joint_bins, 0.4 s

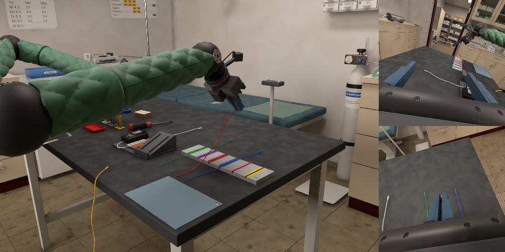R joints 100 1 -89 64 -93 54 16, 960 319 158, 43 51 -74, 76 -65 0, 4. L joints 51 119 -64 123 43 23 -124, 575 623 172, 89 -44 -7, -44 -90 5, 110. Torso joints 446. Camera 959 -648 391, -15 94 -29, 99 15 -3

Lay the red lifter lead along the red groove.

110 113 122 105 119 110 123 0 128 128 128 128 128 128 128 255 128
